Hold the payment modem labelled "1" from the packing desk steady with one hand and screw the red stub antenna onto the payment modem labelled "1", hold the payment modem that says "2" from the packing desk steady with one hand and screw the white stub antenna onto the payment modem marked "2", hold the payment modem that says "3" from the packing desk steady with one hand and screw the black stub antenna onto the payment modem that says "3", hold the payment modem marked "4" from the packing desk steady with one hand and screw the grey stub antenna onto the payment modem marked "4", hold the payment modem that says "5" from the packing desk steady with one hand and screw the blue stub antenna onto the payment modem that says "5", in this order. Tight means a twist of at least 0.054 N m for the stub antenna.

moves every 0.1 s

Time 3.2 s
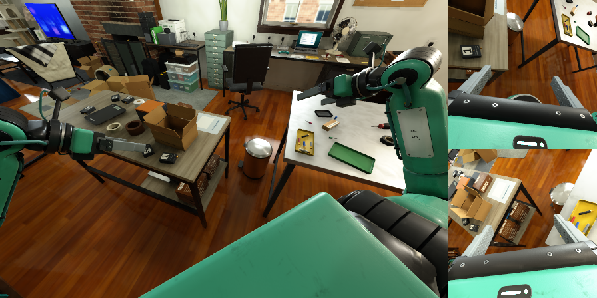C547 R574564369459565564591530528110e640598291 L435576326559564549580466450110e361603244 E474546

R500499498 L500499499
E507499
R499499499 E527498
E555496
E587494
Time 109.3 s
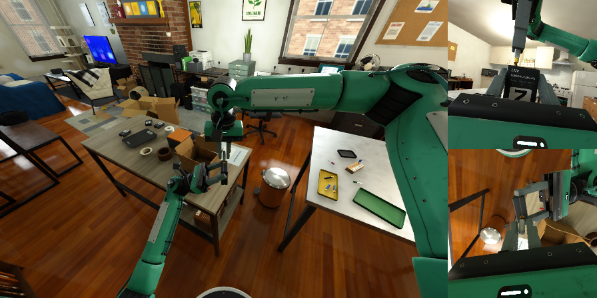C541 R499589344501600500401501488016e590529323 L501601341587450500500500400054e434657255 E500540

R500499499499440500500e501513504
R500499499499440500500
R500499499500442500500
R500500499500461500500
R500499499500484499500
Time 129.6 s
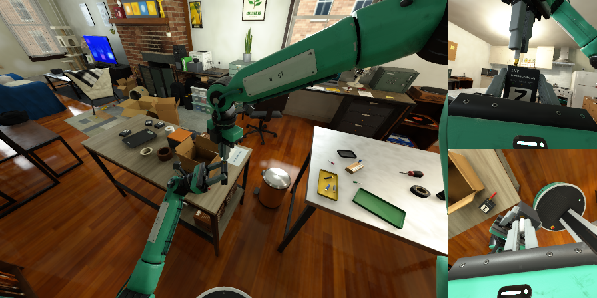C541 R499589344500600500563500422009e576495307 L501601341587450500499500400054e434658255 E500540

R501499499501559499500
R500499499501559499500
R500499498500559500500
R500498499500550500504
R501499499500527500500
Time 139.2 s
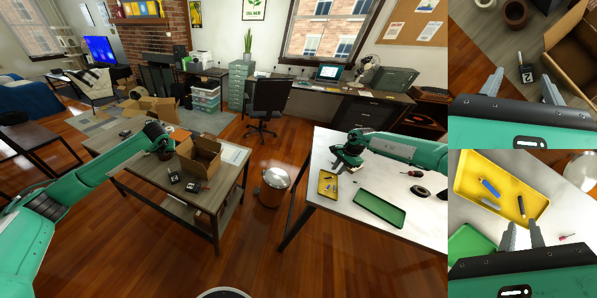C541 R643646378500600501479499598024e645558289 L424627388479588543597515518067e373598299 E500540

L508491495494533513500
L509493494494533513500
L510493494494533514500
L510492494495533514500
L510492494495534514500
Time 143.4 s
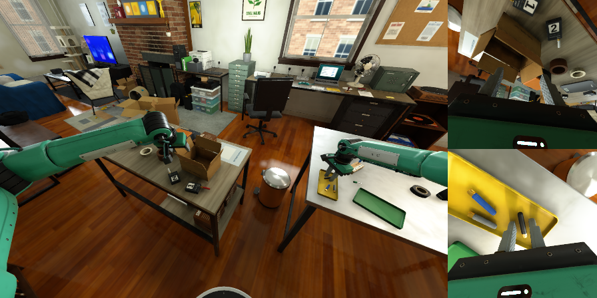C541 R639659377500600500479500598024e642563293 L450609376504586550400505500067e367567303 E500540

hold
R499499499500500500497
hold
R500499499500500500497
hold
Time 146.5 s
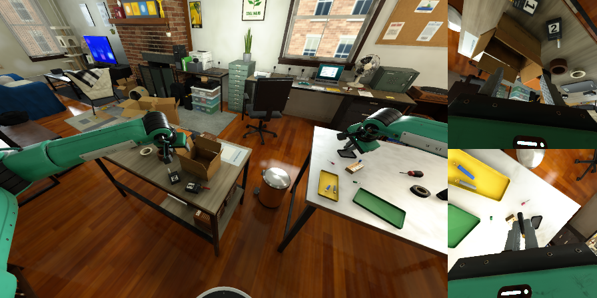C541 R640609381523587543475463589009e655547268 L450609377504586550400505500067e367567303 E500540

R499493500502500499500
hold
R499499499
hold
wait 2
B500501499
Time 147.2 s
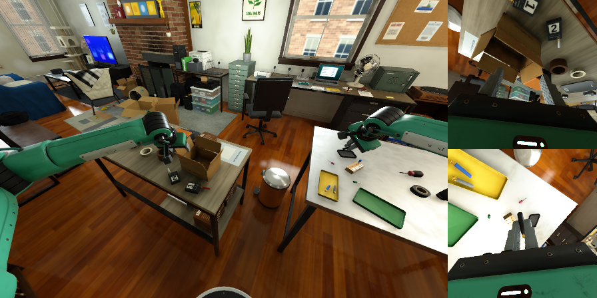C541 R640608381523587544475461589009e655547267 L450609377504586550400505500067e367567303 E500540

B502504499
B503509498
B505514497
B506518496
B508523495
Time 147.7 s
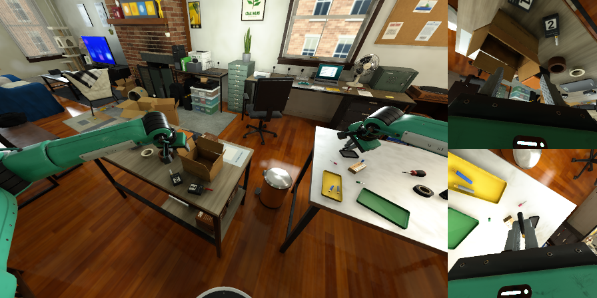C541 R640608381523587544475461589009e655547267 L450609377504586550400505500067e367567303 E500540

B510527494
B512532492
B513536492
B514540491
B516543490
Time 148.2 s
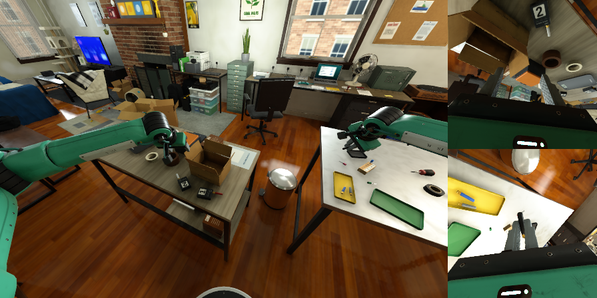C541 R640608381523587544475462589009e657547267 L450609377504586550400505500067e369567301 E500540

B517547489
B518551488
B520554487
B521557487
B522560487
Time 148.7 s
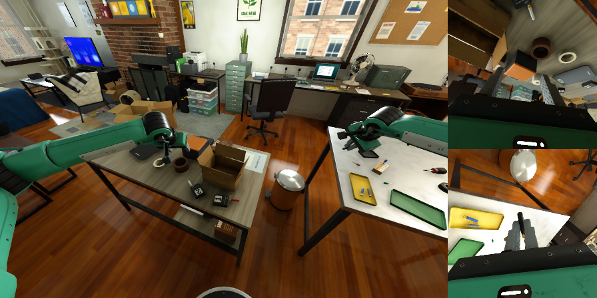C541 R640608381523587544475461589009e658547267 L450609377504586550400505500067e370567301 E500540

B523562486
B524565485
B524567485
B525568484
B526569484
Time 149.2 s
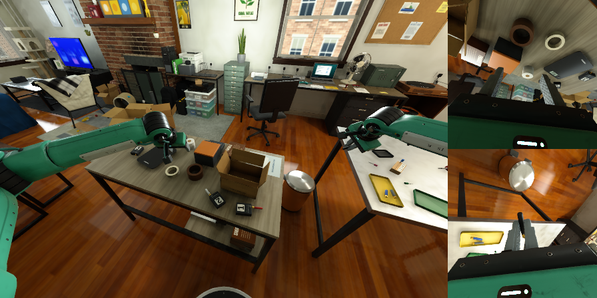C541 R640608381524587544475461589009e658547267 L450609377504586550400505500067e370567301 E500540

B526570484
B526571484
B526571484
B526571483
B526571483
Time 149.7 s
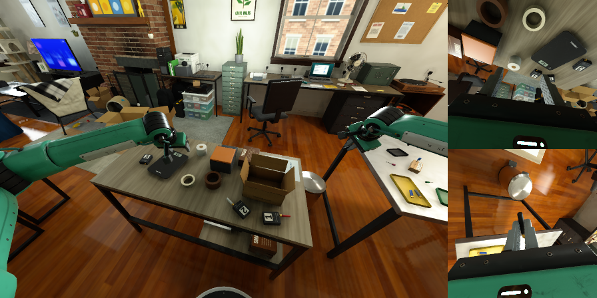C541 R640608381524587544475462589009e659547267 L450609377504586550400505500067e370567301 E500540

B526571484
B526570484
B526569484
B525567485
B524565485
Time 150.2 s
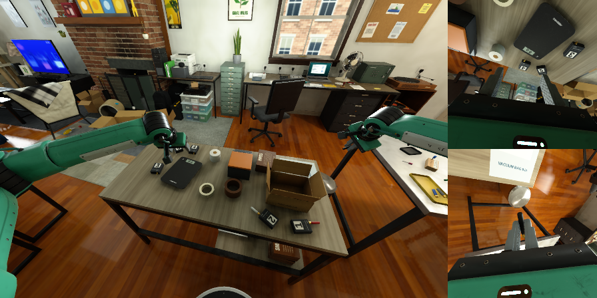C541 R640608381524587544475462589009e655547267 L450609377504586550400505500067e367567303 E500540

B523563485
B522561486
B521559487
B520555488
B519552488
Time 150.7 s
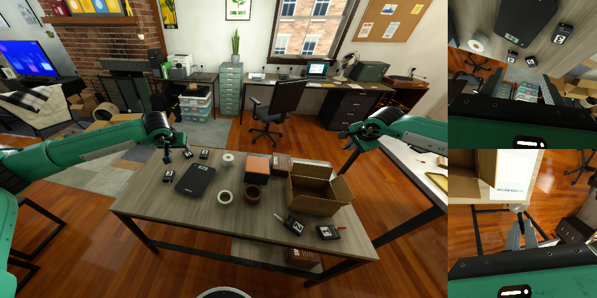C541 R641608381524586544475462589009e656547267 L450609377505586550400505500067e368567303 E500540

B518549489
B517546489
B515542490
B513538491
B512533493
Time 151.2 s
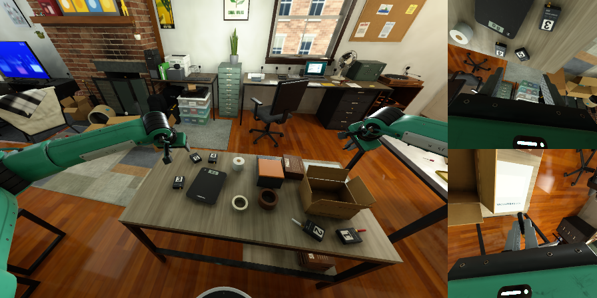C541 R641608381524587544475462589009e657547267 L450609376505586550400505500067e369567302 E500540

B511529494
B509525494
B507520495
B506516496
B504511498
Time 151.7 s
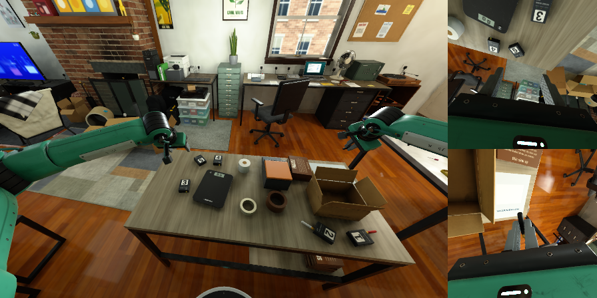C541 R641608381524587544475462589009e656547267 L450609376505586550400505500067e368567302 E500540

B502506498
hold
hold
hold
hold
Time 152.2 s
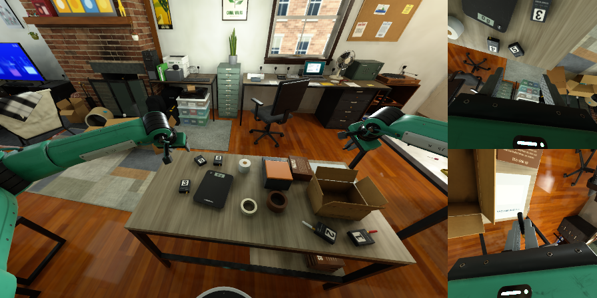C541 R640608381523587544475461589009e655547267 L450609377504586550400505500067e367567303 E500540

hold
L498505498498500500513
L498511497496500500500
L497521497493500501500
L495531496490499501500
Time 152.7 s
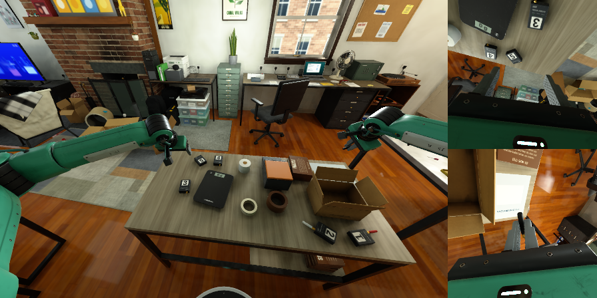C541 R640608381523587544475461589009e655547267 L449616376504590543400504500080e368569303 E500540

L493543494486499501500
L492550493483499501500
L492555493482499501500
L492555493482499501500
L493553494484499501500
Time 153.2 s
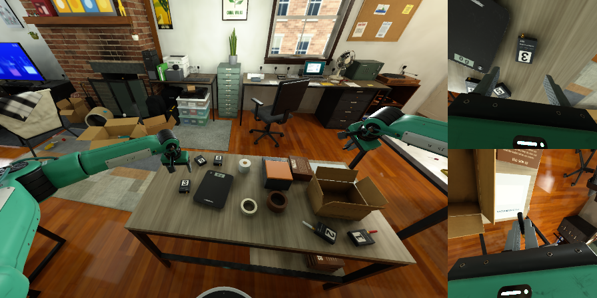C541 R640608381524587544475462589009e655547267 L446641373502599516400502497080e373578306 E500540

L494550495487500501500
L495545495491500501500
L497538496494500501500
L499529498
L499521499
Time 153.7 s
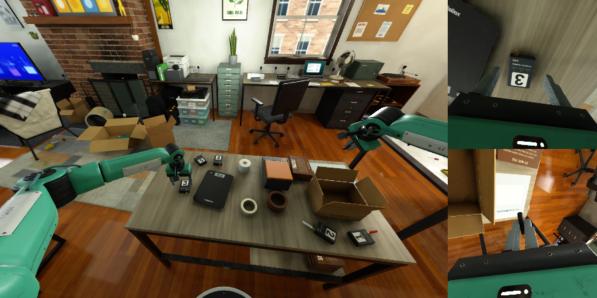C541 R640608381523587544475462589009e655547267 L444665371500600500400500496080e379588308 E500540

L499513499
L499507499
hold
L500501499
hold
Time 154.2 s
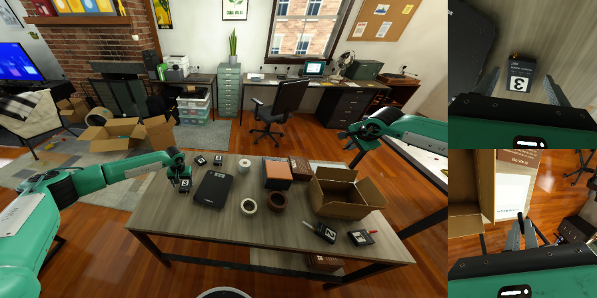C541 R640608381523587544475461589009e655547267 L444668371500600500400500497080e380590308 E500540

hold
hold
hold
L498499499
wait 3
L501502497500499500500
L502506495499498500500
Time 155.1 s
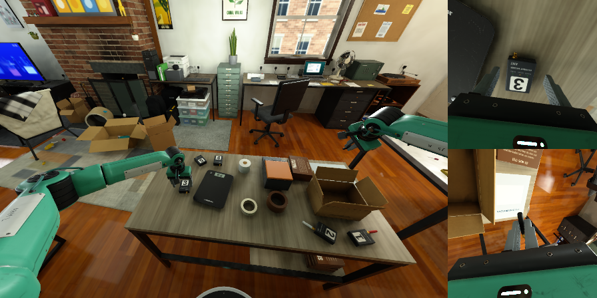C541 R640608381523587544475462589009e655547267 L444669371500600500400500496080e379590308 E500540

L501510495
L500513497
L500514499
L500513499
L499509499
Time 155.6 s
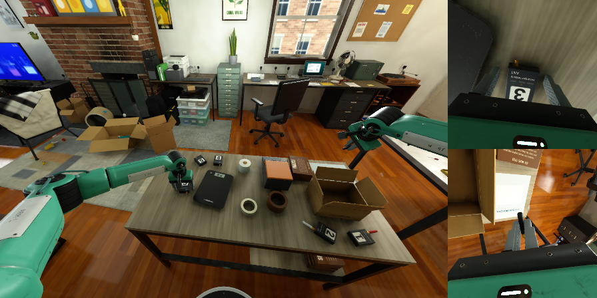C541 R640608381523587544475462589009e655547267 L445675370500600499400500495080e381593308 E500540

L499504499
L499501499
hold
L499499499500499499460
L499499499500499499460
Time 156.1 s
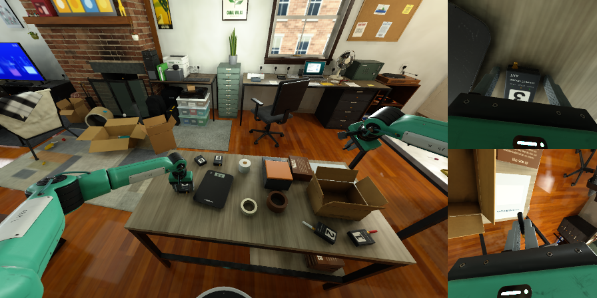C541 R640608381523587544475462589009e655547267 L445677370500600499400500494075e381594308 E500540

L499499499500500500460
L500499499501500500460
L500499499500500500490
L499499499500500500490
L499499499500500500490
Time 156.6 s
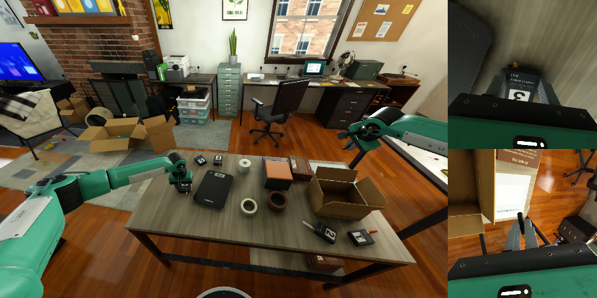C541 R640608381523587544475462589009e655547267 L445677370500600500400500494055e381594308 E500540

L499499499
hold
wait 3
R493498497498499502500 L499497499
R485497495496498504500 L499493499
R474495492493496508500 L499486499
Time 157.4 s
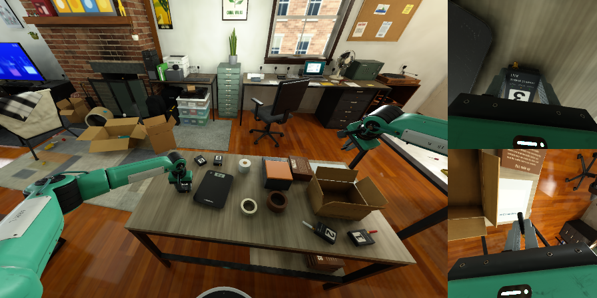C541 R638608380520588542474463589009e655547268 L445676370500600499400500494055e381593307 E500540

R462493489490494511500 L500479499
R450491486487491515500 L502471498499499498500
R441491483484490518500e490491520 L504466495497498496500
R436489482482489520500e487491525 L509463491493496492500
R434488481482489521500e486494526 L515464487489493487500
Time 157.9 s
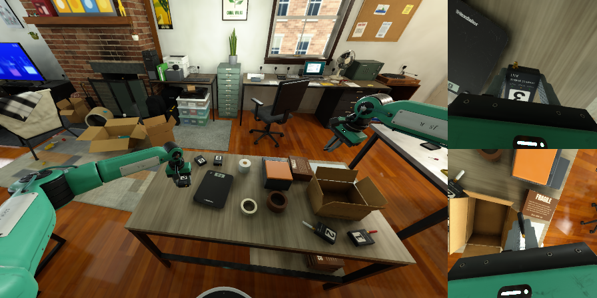C541 R611604373489598519468479592009e651544275 L447661368507600495401506491055e378588307 E500540

R433487480481489521500e485499528 L521465484485489483500
R434487479481489521500e483501531 L526467480481486481500
R434486480481489521500e482501530 L528468478479483480500
R435485480481489521500e480503531 L528469478477481481500
R435484480481489521500e478508533 L528469479476480482500
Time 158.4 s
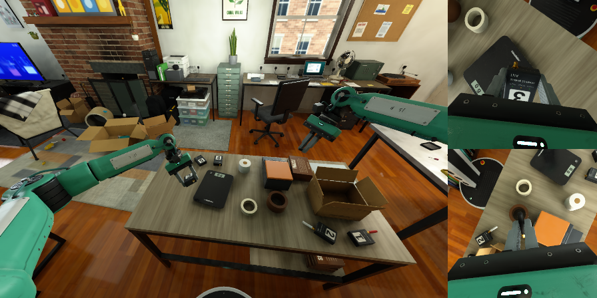C541 R573596361451584476453497588009e643543288 L462642357547582468416530454054e376590305 E500540

R436484480481489521500e477510532 L528469480477480483500
R437484480482489521500 L527469481478479483500
R437483480482489521500 L527468482478478484500
R438483481481489521500e470520533 L527468483478477483500e489512483
R439483482481489521500e466522534 L527468484479477482500
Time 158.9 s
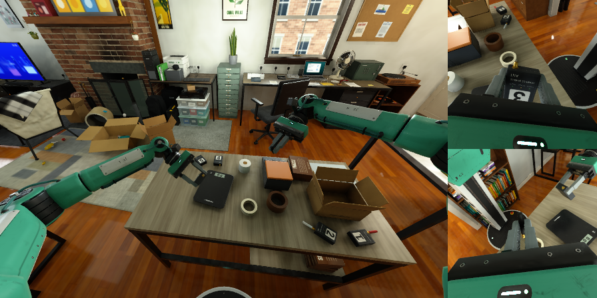C541 R539588351434546441435504576009e630551305 L477625348581549468452524415054e371596298 E500540

R440483482481489521500e464526532 L526467484480477481500
R442484483482490520500e464528529 L526466484482477480500
R447487485485491517500e463526526 L527467486484479480500e494511485
R452491487487493514500e463524522 L528469488486482481500e499522483
R460497491490495511500e467522518 L527473490489486484500
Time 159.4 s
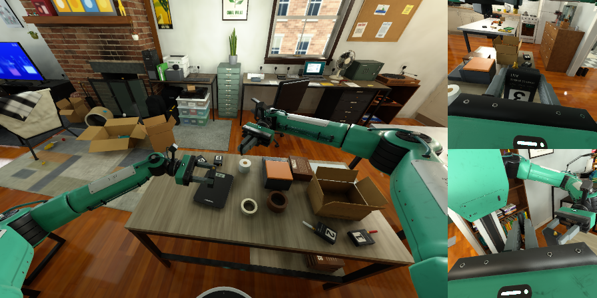C541 R511582344437506422422502563009e612563319 L492609341599511493492505400054e366603287 E500540

R467501494494497507500e473516513 L527477492493490487500
R476504497e480511509 L524483495496494492500
R483506498499500501500e484508507 L521489497498497497500
R489505499e490503504 L515492498
R494503499e494502502 L509495498
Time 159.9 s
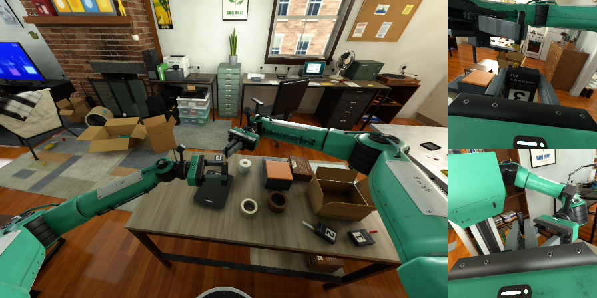C541 R501584343439500421421501561009e602568323 L502602340600501500500500400054e370608288 E500540

L504498499
hold
R500500498
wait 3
R501499499 L501499498
R502499499
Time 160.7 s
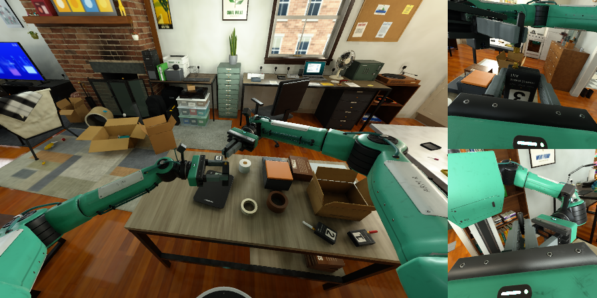C541 R500584343439500421421501561009e602568323 L503602340600501500500500400054e371608289 E500540

hold
L501499499
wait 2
R500501497
R500504495
R500506494500500499500
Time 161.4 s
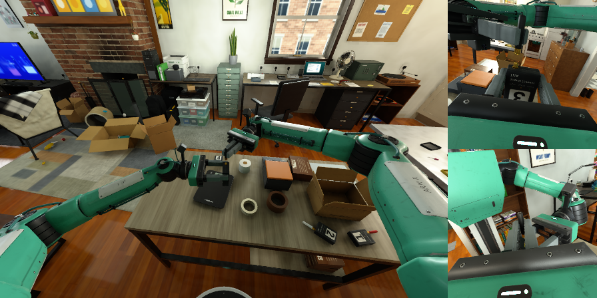C541 R500585342439500421421501561009e603569323 L503602340600501500500500400054e371608289 E500540

R500507493
R500505494500500499500
R500503496
R500502498
R500502498
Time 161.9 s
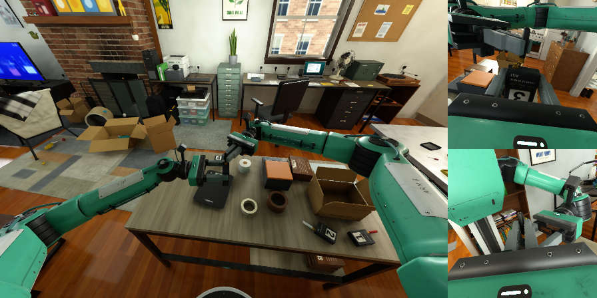C541 R500588340439501421421502561009e603570323 L503602340600501500500500400054e371608289 E500540

R500502499
hold
R501501499
R501501498
R500501499500501500500
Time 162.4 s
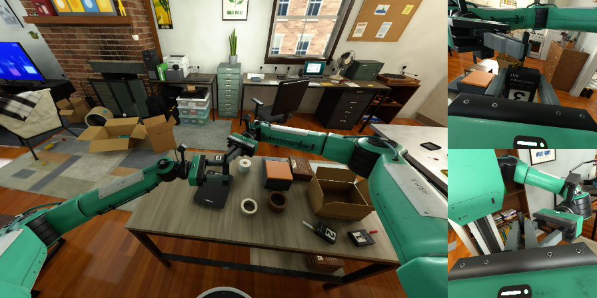C541 R500589340439501421421502561009e603571323 L503602340600501500500500400054e371608289 E500540

R500500499500503500500
R500499499500508500500
R500499499500513500500
R501499498500517500500e527497486
R501499499501518500500
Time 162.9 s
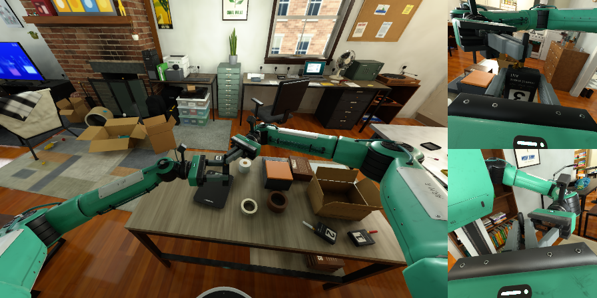C541 R500590340426501433433502574009e612570318 L503602340600501500500500400054e371608289 E500540

R501499499501518499500
R500500500500518499500
R500499500500518500500
R500499499501518500500
R500499499501519500500
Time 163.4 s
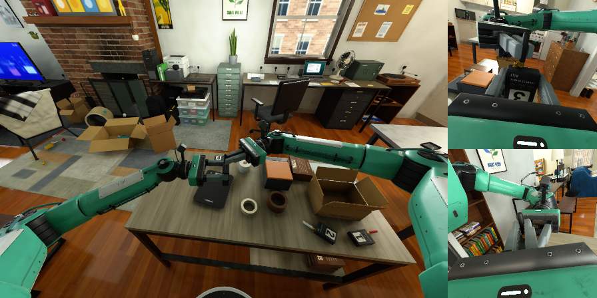C541 R500590341409502458458502591009e626571309 L503602340600501500500500400054e371608289 E500540

R500499499500519500500
R500499499500518500500
R499499499501518500500e514504485
R499499500501518500500
R499500499501518500500
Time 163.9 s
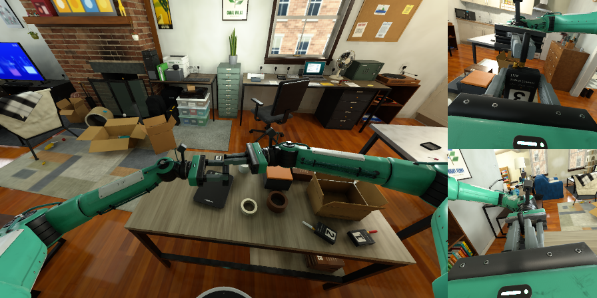C541 R499590341400503495495501600009e635574299 L503602340600501500500500400054e371608289 E500540

R500500499500517500500
R500499499500515500500
R500497500500510500500
R500497499500505500500
R500497499
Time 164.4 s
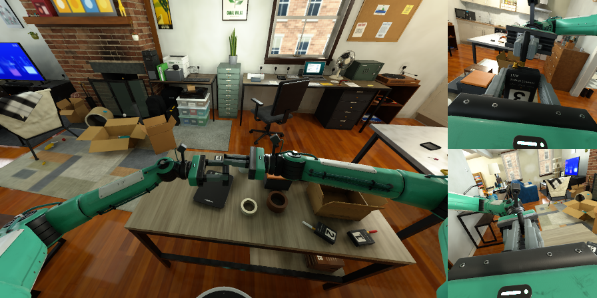C541 R500589342401503517517501599009e639578294 L503602340600501500500500400054e371608289 E500540

hold
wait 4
R499499499
hold
hold
hold
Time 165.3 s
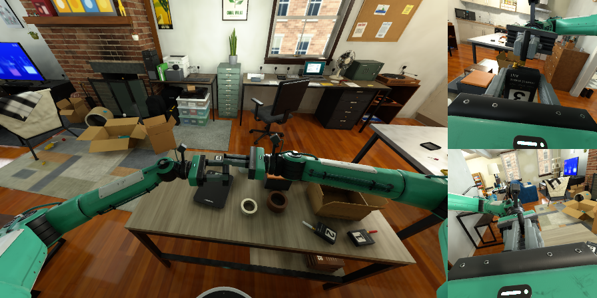C541 R499589342402503517517501599009e639578294 L503602340600501500500500400054e371608289 E500540

R500499498501500500519
hold
R500499499500500500500
hold
R499500499500500498500
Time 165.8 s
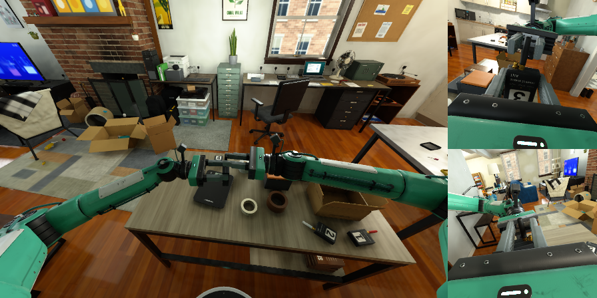C541 R499589342402503517517500599028e639578294 L503602340600501500500500400054e371608289 E500540

R499500499499500494500
R499499498498500489500
R499500498497500485500
R499500499497500483500
R500500499497499481500e480421511
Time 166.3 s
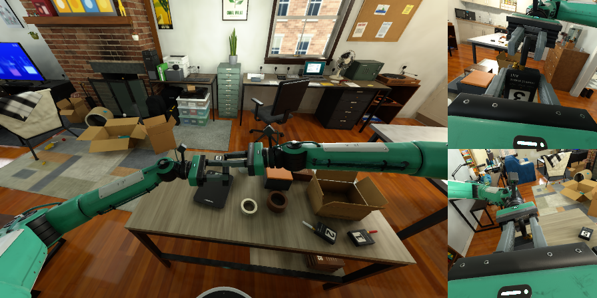C541 R499589341405526516517501599028e636554299 L503602340600501500500500400054e371608289 E500540

R500500499497500480500
R500500499496500479500e465418504
R500500499496500476500
R501500499496500473500
R501500499495500472500
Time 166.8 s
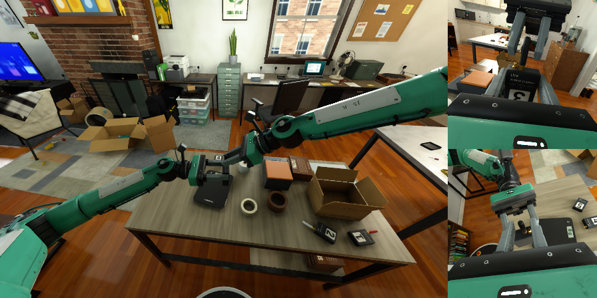C541 R499590341421560513517501599028e615508299 L503602340600501500500500400054e371608289 E500540

R501499499495500472500
R501499499495500472500
R501499499495500471500
R501500499495499471500e424470485
R501499499496499472500e434484490
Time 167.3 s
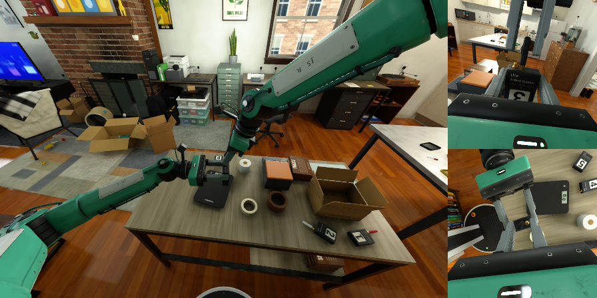C541 R500590342467594505517501599028e574479289 L503602340600501500500500400054e372608289 E500540

R502499499496500473500e441493494
R502499498495500475500e448500498
R501499498496500481500e466505504
R501500498498497487500e487508510
R502500498499478494500e524518528
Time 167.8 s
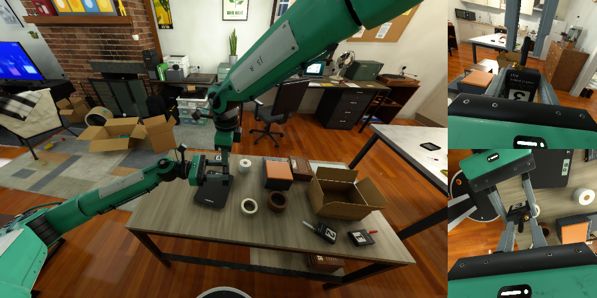C541 R501590341502600499512501599028e553478288 L503602340600501500500500400054e372608289 E500540

R502500498499456498500e558535547
R503500500499445501500e563546549
R503500501498443501500
R500499499498443501500 L500499498500500499500
R498499498499443501500e518524518
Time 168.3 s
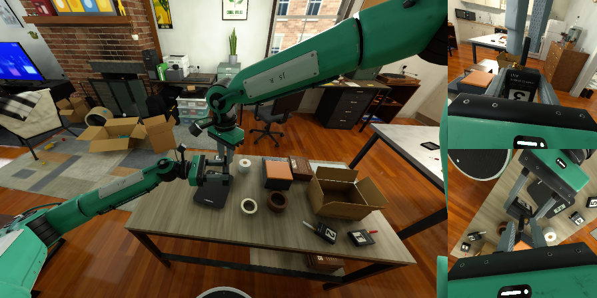C541 R500590341503600499422503562028e577495307 L503602340600500500500500400054e371608289 E500540

R500500498499443501500
R502500499498443501500e512522514
R502500499498443501500
R501499499498443501500e509522512
R500499498498443500500
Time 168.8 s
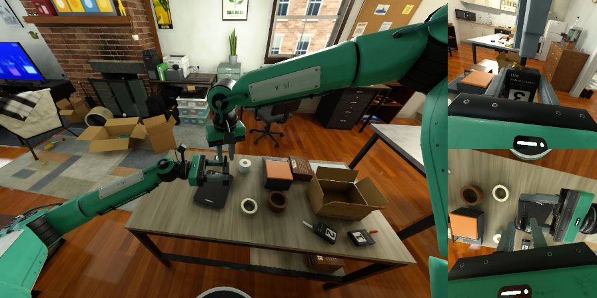C541 R500590341502600499408502462028e584506314 L503602340600500500500500400054e371609289 E500540

R500499499499443500500e507521511
R500500499499443501500
R501500499498446501500
R502500499499464500500
R501499499500486500500
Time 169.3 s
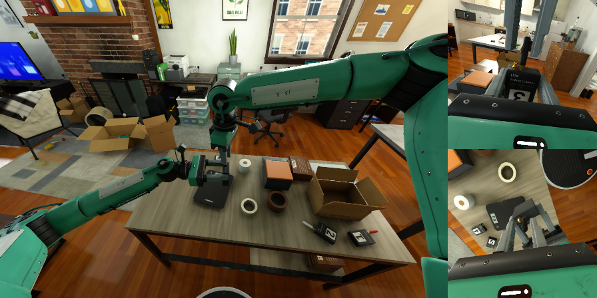C541 R501590341503600499467500405028e588517318 L503602340600500500500500400054e371609288 E500540

R500499498
hold
R501500498500500500497
R502500496
R504500494500500500497
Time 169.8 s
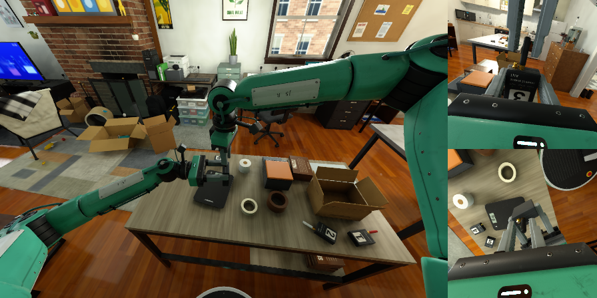C541 R501590340503600499468500405022e589517319 L503602340600500500500500400054e371609289 E500540

R503499495
R502499497500500500497
hold
R501499499500500500497
hold
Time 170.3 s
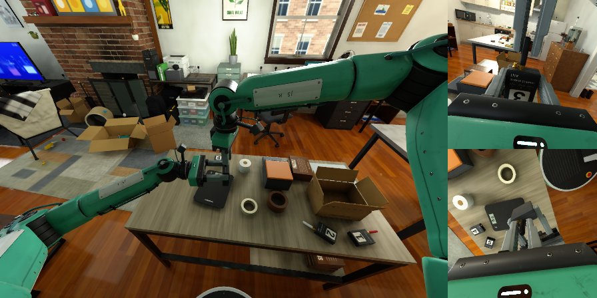C541 R501590340503600499468500405016e589517318 L503602340600500500500500400054e371609289 E500540

R500499499500500500497
hold
R501499498500500500497
hold
R501499499500500500497
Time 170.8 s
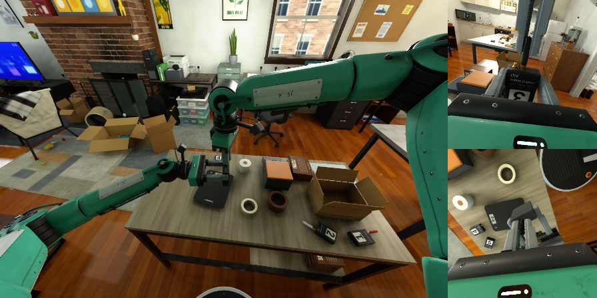C541 R501590340503600499468500405010e589517318 L503602340600500500500500400054e371609289 E500540

hold
R500500499500503500500
R501500499501523500500e498493497
R501499499502546500500
R501499498502557500500e493482493
